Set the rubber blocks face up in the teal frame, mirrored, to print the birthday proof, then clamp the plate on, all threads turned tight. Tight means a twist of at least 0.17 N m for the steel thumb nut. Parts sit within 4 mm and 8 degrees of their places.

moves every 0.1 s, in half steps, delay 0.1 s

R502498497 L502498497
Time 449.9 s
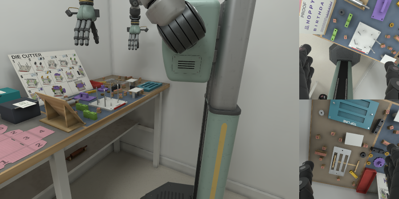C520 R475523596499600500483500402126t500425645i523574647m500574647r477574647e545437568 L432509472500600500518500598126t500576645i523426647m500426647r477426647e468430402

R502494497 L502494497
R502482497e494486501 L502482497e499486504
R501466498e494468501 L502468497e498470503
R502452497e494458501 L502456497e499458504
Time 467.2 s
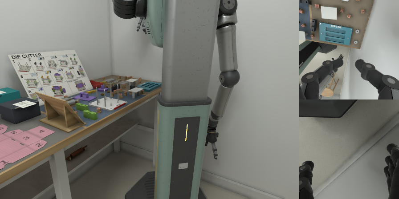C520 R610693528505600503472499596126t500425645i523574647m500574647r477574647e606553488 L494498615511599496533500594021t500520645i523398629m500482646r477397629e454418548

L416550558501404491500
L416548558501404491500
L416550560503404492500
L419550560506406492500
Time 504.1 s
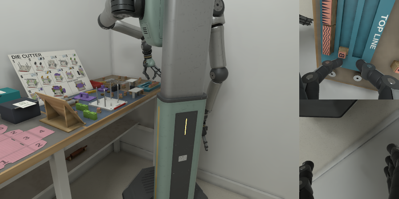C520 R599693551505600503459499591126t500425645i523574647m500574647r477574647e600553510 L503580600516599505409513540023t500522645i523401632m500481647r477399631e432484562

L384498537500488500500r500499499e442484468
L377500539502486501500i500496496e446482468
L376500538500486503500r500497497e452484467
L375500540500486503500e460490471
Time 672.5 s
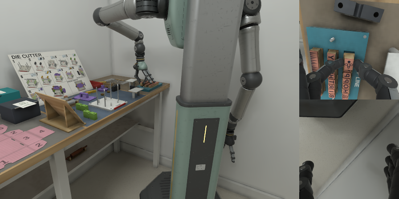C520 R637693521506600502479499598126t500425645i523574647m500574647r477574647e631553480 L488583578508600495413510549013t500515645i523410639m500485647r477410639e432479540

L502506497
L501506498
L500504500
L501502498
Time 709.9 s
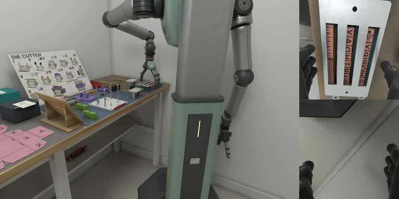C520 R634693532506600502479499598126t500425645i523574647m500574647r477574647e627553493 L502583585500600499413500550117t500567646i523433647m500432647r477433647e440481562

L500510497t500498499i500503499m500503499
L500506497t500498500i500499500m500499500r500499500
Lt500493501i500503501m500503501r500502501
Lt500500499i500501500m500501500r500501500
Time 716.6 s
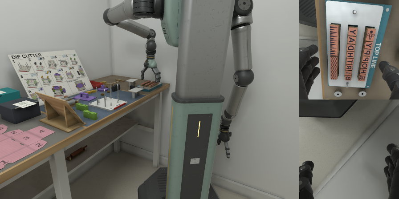C520 R634693532506600502479499598126t500425645i523574647m500574647r477574647e627553493 L503580584499600499413500549109t500564645i523438646m500438647r477438647e441478563

Lt500509501i500471490m500490500r500469489
Lt500509500i500473488m500491500r500470486
Li500482489
Li500490493m500498500r500489492
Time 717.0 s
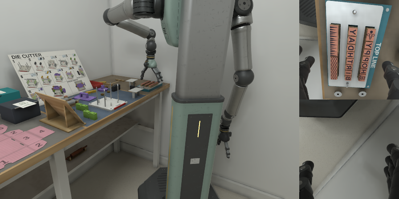C520 R634693532506600502479499598126t500425645i523574647m500574647r477574647e627553493 L503580584499600499413500549126t500572645i523411638m500428647r477409638e441478563

Lt500502500i500493494r500494495
hold
Lt500497500i500496497m500503500r500498498
L503500502t500492500m500506500
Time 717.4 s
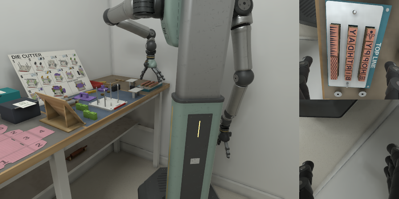C520 R634693532506600502479499598126t500425645i523574647m500574647r477574647e627553493 L503580584499600499413500549126t500576645i523400631m500426647r477399630e441478563

L509500511503500500500t500490500m500509500
L523498529508500496500t500489500m500510500
L539498545512500494500t500490500m500511500
L550500561513500492500t500492500m500511500
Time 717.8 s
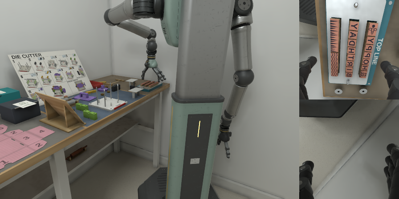C520 R634693532506600502479499598126t500425645i523574647m500574647r477574647e627553493 L506580588501600502413500549114t500566645i523397629m500435647r477398629e442478564

L558500570516500492500t500494499m500511499
L560498574517500490500t500495499m500511499
L557500568516500492500t500494500m500511500
L548504557513500492500t500493500m500511500
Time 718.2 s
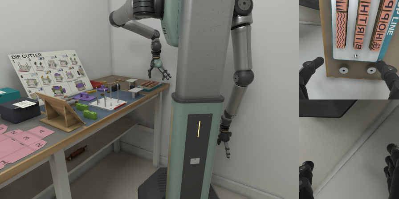C520 R634693532506600502479499598126t500425645i523574647m500574647r477574647e627553493 L518580603507599513413500549092t500558645i523397629m500448646r477398629e450480569

L534510542512500494500t500492500m500511500e523506512
L518520523t500491500m500512500
L507528508t500491500m500512500
L500524500501500498500t500491500m500512500
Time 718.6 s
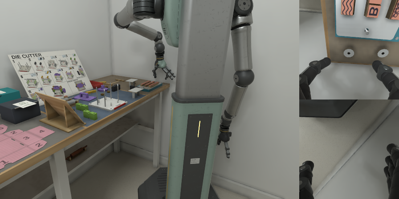C520 R634693532505600502479499598126t500425645i523574647m500574647r477574647e627553492 L526583613511597520413499549072t500551645i523397629m500461646r477398629e456482572

L500514497t500491500m500512500
Lt500492500m500505500
Lt500491500m500505500
Lt500490500
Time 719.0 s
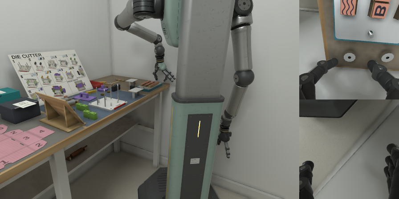C520 R634693532506600502479499598126t500425645i523574647m500574647r477574647e627553492 L526586613511597520413500549050t500542645i523397629m500473646r477398629e456485572

Lt500488500
L498500499t500492500m500501500
Lt500497499i500502501m500507499r500501501
Lt500499499i500501500m500501500r500499500
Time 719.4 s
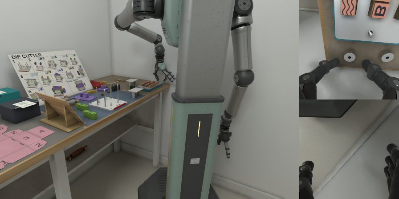C520 R634693532506600502479499598126t500425645i523574647m500574647r477574647e627553492 L526586613511597520413500549038t500531645i523397629m500476646r477398629e456485572

L501502498t500496499
L502508501i500499500m500502499r500501501
L502516501t500500501i500499500m500498500r500501501
L500518500t500498500
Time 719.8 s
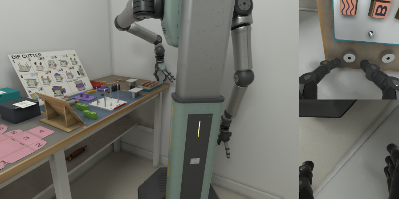C520 R634693532506600502479499598126t500425645i523574647m500574647r477574647e627553492 L526587613511597520413500549033t500528645i523398629m500478646r477398630e457485572

L500516497m500501500
L500512497t500499500m500499501
L501506498t500496500i500499499m500503500
L501502498t500495500m500504500
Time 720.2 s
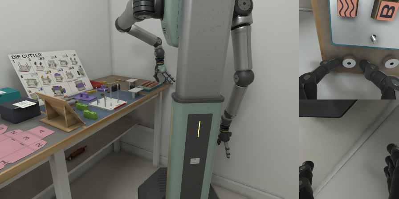C520 R634693532506600502479499598126t500425645i523574647m500574647r477574647e627553492 L526591614511597520413500549032t500527645i523399630m500478646r477398630e457488572

hold
Lt500495500m500504500
Lt500495500m500504500
Lt500495500m500504500
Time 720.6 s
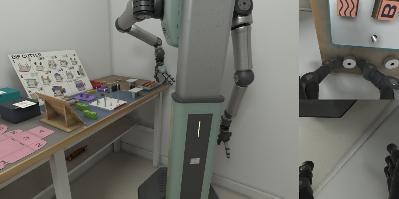C520 R634693532506600502479499598126t500425645i523574647m500574647r477574647e627553492 L526591614511597521413499549025t500524645i523399631m500481646r477398630e458488572

L500492497t500495500m500504500
L500480497t500499500m500501500
L498458499t500497499i500500499m500506498r500501501
L495440496i500503502r500504503
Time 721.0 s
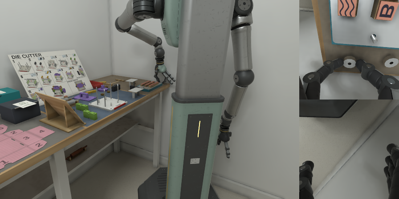C520 R634693532506600502479499598126t500425645i523574647m500574647r477574647e627553492 L526590614511597520413500549020t500521645i523399631m500483647r477398630e457487572

L482446484t500496499i500503503m500507498r500505504
L465464470i500502501
L453484459r500506504
L447494457r500506504e446486468
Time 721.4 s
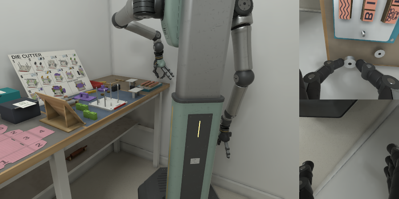C520 R634693532505600502479499598126t500425645i523574647m500574647r477574647e627553492 L523580610511597520413500549019t500521645i523404635m500484647r477402633e451481570

L459504465i500505503m500505498r500506504
L478508479
L491510489
L498508496
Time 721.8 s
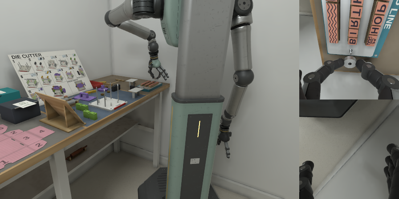C520 R634693532506600502479499598126t500425645i523574647m500574647r477574647e627553493 L514580603511597520413500549019t500521645i523407636m500484647r477408637e443480564

hold
hold
hold
L500500497
L501504498
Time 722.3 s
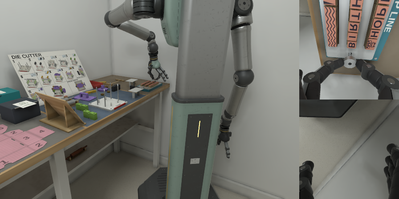C520 R634693532506600502479499598126t500425645i523574647m500574647r477574647e627553493 L514581603511597520413500549019t500521645i523409638m500484646r477409638e442481564

L500508500
L498510499
L500510497
L500510497
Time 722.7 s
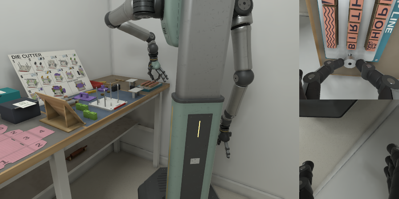C520 R634693532506600502479499598126t500425645i523574647m500574647r477574647e627553493 L514583603511597520413500549019t500521645i523409638m500484646r477409638e443482564

L500510497
L501506498
hold
L500500497
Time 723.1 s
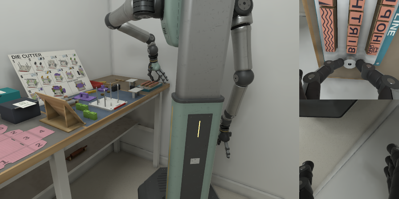C520 R634693532506600502479499598126t500425645i523574647m500574647r477574647e627553493 L514585603511597520413500549019t500521645i523409638m500484646r477409638e443483564

hold
L500500497500504500500t500497499
L498500499500536500500t500499500m500502500
L497500500500572500500t500501500m500499500
L498500503500572500500
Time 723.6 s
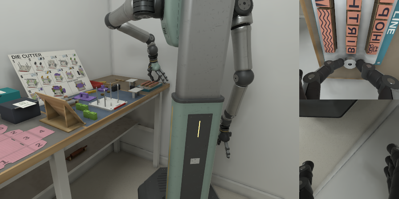C520 R634693532506600502479499598126t500425645i523574647m500574647r477574647e627553493 L513585603513597519418500558019t500521645i523409638m500484646r477409638e442483563

L499500502498544499500t500499500m500501500
L502500501495490504500t500499500m500501500e515492513
L503502500489436512500t500501500m500499500
L504502501485408514500t500504499m500497499
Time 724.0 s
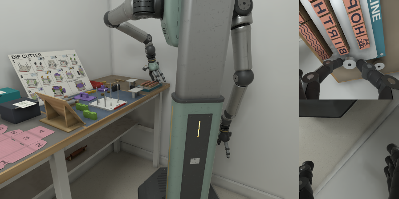C520 R634693532506600502479499598126t500425645i523574647m500574647r477574647e627553493 L513586604517598513438501578022t500522645i523409638m500482647r477409638e443481564

L504500501483402513500t500504500
L502500501480402510500
L500498500479404505500t500499500i500488491m500500501r500489491
L500498500486424502500t500497499i500489492m500504499r500489492e525510510
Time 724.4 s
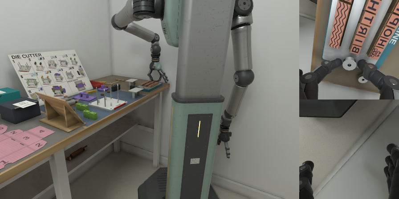C520 R634693532506600502479499598126t500425645i523574647m500574647r477574647e627553492 L514586604501600506402500519028t500525645i523409638m500479646r477409638e453485570

L498498499494456501500t500499500i500490492m500500501
L500498497500518500500t500496500i500496497m500502500
L500498497500580500500t500496499i500499500m500506498r500501500
L500498497500612500500t500489496i500505504m500516494r500503503
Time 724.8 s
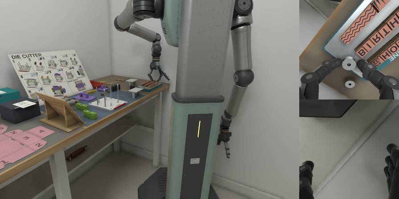C520 R634693532506600502479499598126t500425645i523574647m500574647r477574647e627553493 L514586604500600499401499485025t500523645i523399630m500480646r477398629e456486571

L500500497498618499500t500484494i500506505m500524490r500506505e510472510
L500500497498620499500t500489496i500506505m500518493r500506505
L500498497498618499500t500490497i500505504m500515495r500505504
L500498497498588499500t500496499i500501500m500506498r500498498
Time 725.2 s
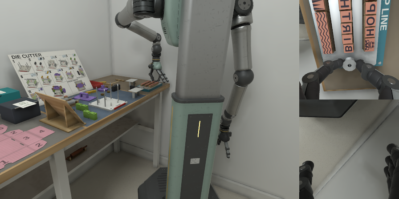C520 R634693532506600502479499598126t500425645i523574647m500574647r477574647e627552493 L514586604499600499421500562019t500520644i523402633m500483646r477401632e458480573

L500498497500548500500t500499500i500497498m500499500r500493494e508486506
L501498498501482498500t500501500
L501498498502420501500m500499500r500495496
L500500497502388501500t500501500r500496496
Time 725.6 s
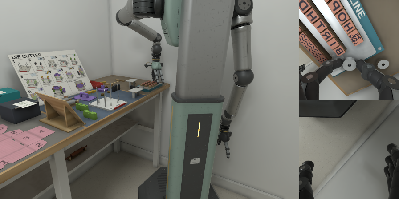C520 R634693532505600502479499598126t500425645i523574647m500574647r477574647e627552493 L514586604499600499455500590022t500521645i523401633m500481646r477405635e458478574

L498500499502382501500i500499499m500499500r500495496e495526494
L498498499502380501500
L500498500502382501500i500497497r500494494
L498498499502410501500t500498499m500503499r500496496
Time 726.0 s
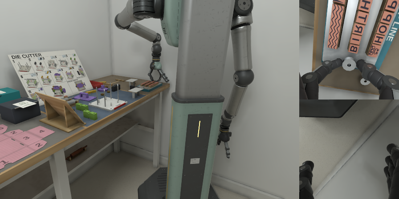C520 R634693532506600502479499598126t500425645i523574647m500574647r477574647e627553492 L514586604499600499403499525024t500522645i523401632m500480646r477402633e457484572

L498498499500452500500t500495499i500498499m500508498r500499499
L501498498500518500500t500490497i500502501m500515495r500502502
L500500497500580500500t500485495i500504504m500523491r500504503e502476507
L500498497498612499500i500506505m500522490r500506504
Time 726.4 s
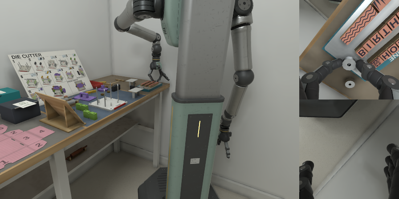C520 R634693532506600502479499598126t500425645i523574647m500574647r477574647e627553493 L514586604499600499400499491019t500520644i523401632m500483646r477402633e456486571

L498498496498620499500i500506505m500520492r500506505
L500498497498618499500t500489496i500507505m500517493r500507504
L500498497498618499500t500491497m500514495r500505503e509466509
Re499500504 L500498497498590499500t500496499i500499500m500506498r500501500
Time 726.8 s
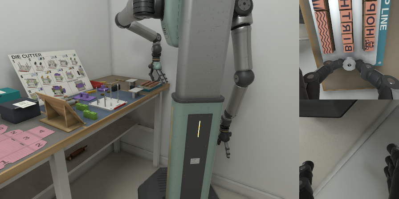C520 R634693532506600502479499598126t500425645i523574647m500574647r477574647e627553492 L514586604499600499421500561017t500519644i523406637m500484645r477408637e457481573

L500498497500550500500t500501500i500495496m500501500r500496497
L500500497500482500500m500499500r500495497
L500500497503420500500t500501500
L498498499502388501500m500499500
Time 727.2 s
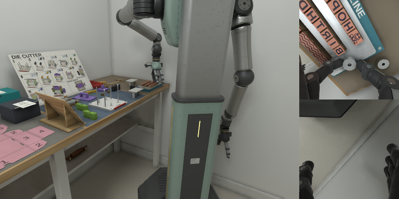C520 R634693532505600502479499598126t500425645i523574647m500574647r477574647e627553492 L514586604499600499456500590021t500521644i523408638m500483646r477408637e459477574

L498498499502380501500t500501500
L500498500502380501500m500500499
L500500500502382501500t500500501i500488490m500499500r500491493e498526493
L498500499502410501500i500490492
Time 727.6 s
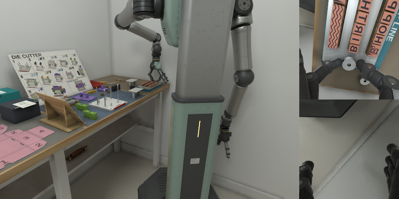C520 R634693532506600502479499598126t500425645i523574647m500574647r477574647e627553492 L514586604499600499403499525023t500522645i523410639m500481646r477407637e456484572

L498498499502448501500i500488491m500499501
L498498499500478500500i500491492
Li500494494m500501500
Li500497498m500501500
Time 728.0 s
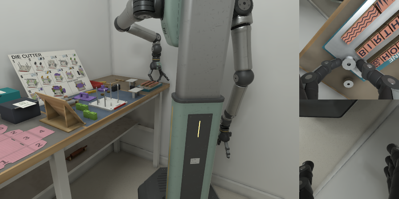C520 R634693532506600502479499598126t500425645i523574647m500574647r477574647e627553493 L514586604499600499402499479025t500522645i523400632m500479647r477398630e456487571

hold
L500498497500504500500t500498499
L502498497500540500500t500497499m500503499
L502498497501586498500t500494498i500503503m500508498r500501501
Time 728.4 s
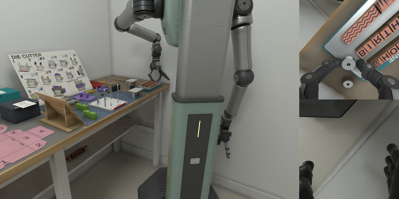C520 R634693532506600502479499598126t500425645i523574647m500574647r477574647e627553493 L514586604499600499402499480024t500522645i523397629m500480647r477398630e456487571

L502498497500612497500t500491497i500506505m500513496r500504503e506472509
L501498496498620499500t500488496i500506505m500515495r500507506
L500498497498620499500t500490497i500506505m500511496r500507506
L501498498498616499500t500492498i500505504m500508497e515474511
